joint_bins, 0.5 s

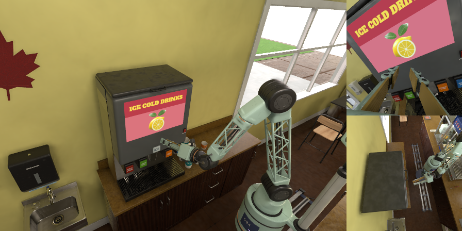R joints 31 17 139 -126 61 15, 497 -558 1493, 21 -95 -23, -83 -5 -55, 41. Torso joints 344. Base. Camera 1047 259 2335, -49 -68 -54, -84 54 7

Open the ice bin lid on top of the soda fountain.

123 104 112 150 132 155 46 128 128 128 128
